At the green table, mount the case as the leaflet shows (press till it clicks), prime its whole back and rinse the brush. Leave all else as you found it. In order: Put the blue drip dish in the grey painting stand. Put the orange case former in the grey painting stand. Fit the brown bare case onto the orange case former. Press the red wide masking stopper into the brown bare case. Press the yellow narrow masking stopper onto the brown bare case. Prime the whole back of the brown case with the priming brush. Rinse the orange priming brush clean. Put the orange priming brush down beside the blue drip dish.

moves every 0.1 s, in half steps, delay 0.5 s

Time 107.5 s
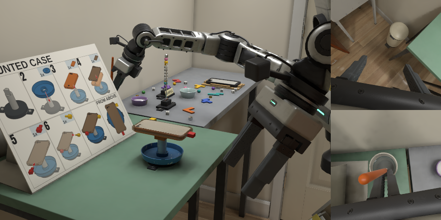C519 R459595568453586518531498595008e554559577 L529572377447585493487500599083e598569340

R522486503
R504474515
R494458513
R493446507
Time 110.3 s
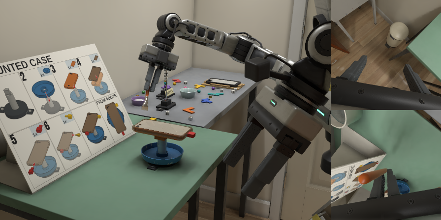C519 R490588541473587459591537519008e568562588 L529572377447585493487500599083e598569340

R488536436451534486500
R487538438455532488500
R484542443465526491500
R481544450477516494500
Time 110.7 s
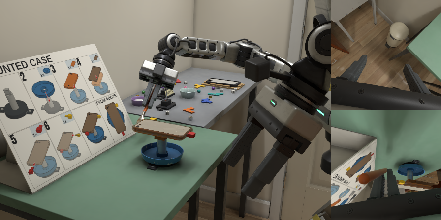C519 R489596527469571437595526482008e571567590 L529572377447585493486500599083e598570340

R481540458489508498500
R483534469
R490520483
Re492494497
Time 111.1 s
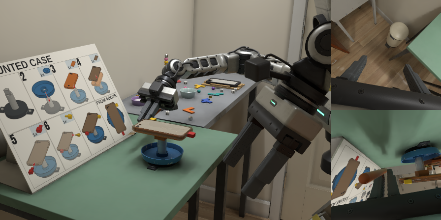C519 R485605512457549424588503452008e571574591 L529572377447585493486500599083e598570340

hold
hold
R499510494
R495518489
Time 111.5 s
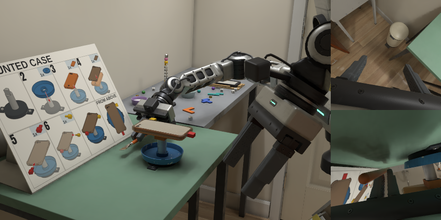C519 R482612505455545423586500449008e565577588 L529572377447585493486500599083e598570340

R495520489
R498516496
hold
hold
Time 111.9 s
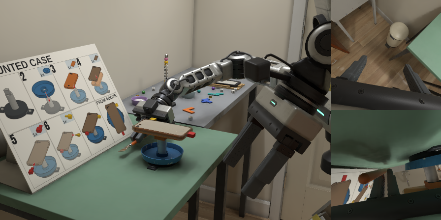C519 R482613504455546423586500449008e565576588 L529572377447585493486500599083e598570340

hold
hold
hold
R499502502
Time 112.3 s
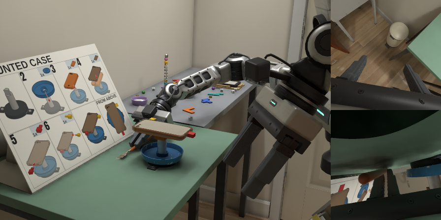C519 R481616503455546423586500449008e564577587 L529572377447585493486500599083e598570340

hold
hold
R500502500500500500512
hold
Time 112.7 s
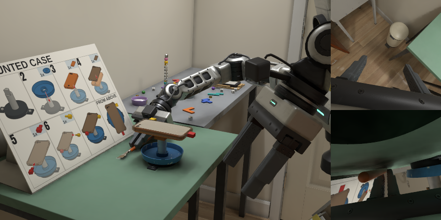C519 R481616503455546423586500449008e564578587 L529572377447585493487500599083e598570340

hold
R500498500
R501494503
R506478509
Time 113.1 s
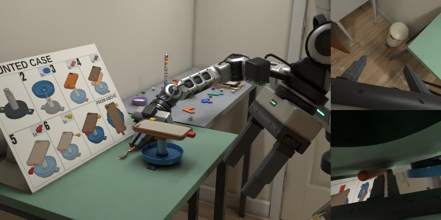C519 R481616503455545423586500449008e564578587 L529572377447585493487500599083e598570340

R512460521
R520448538
R522446556502502504500
R506450572511510515500
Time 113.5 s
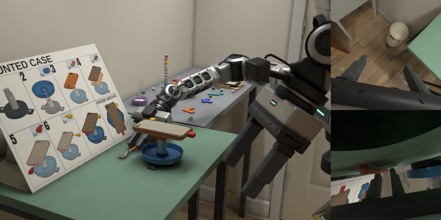C519 R481616504455545423586500449020e564578587 L529572377447585493486500599083e598570340

R488452581520516524500
R490446571519514522500
R506438551511510515500
R543436512498498496500
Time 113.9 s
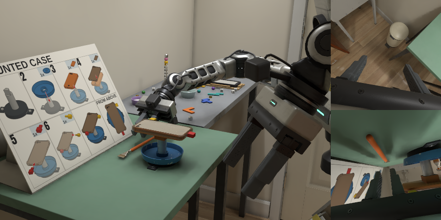C519 R484608510454545424586501449020e569575590 L529572377447585493487500599083e598570340

R570438480483486479500
R571452471481484475500
R554464474485486480500
R530480484491492489500
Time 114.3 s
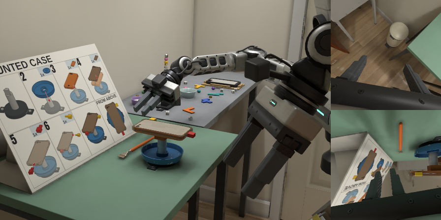C519 R484594526440546435579521442020e582573595 L529572377447585493486500599083e598570340

hold
hold
hold
hold
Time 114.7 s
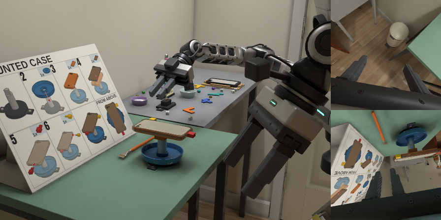C519 R497584523451546426585504447020e586572596 L529572377447585493486500599083e598570340

hold
hold
hold
hold
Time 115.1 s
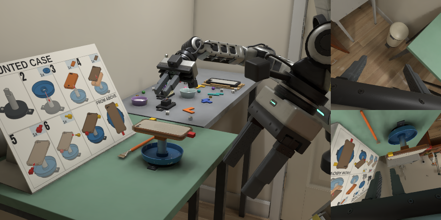C519 R499583521454545423586500449020e587572597 L529572377447585493486500599083e598570340

hold
hold
hold
hold
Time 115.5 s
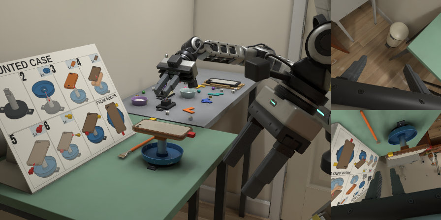C519 R499583521454545423586500449020e586572597 L529572377447585493486500599083e598570340

hold
hold
hold
hold
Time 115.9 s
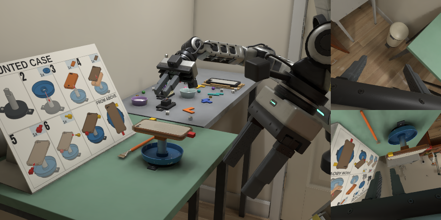C519 R499583521454545423586500449020e586572597 L529572377447585493486500599083e598570340

hold
hold
hold
hold
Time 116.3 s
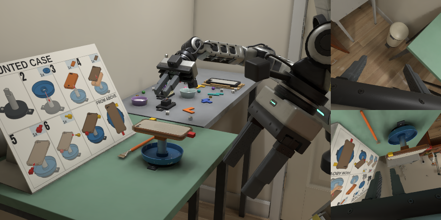C519 R499583521454545423586500449020e586572597 L529572377447585493486500599083e598570340

done
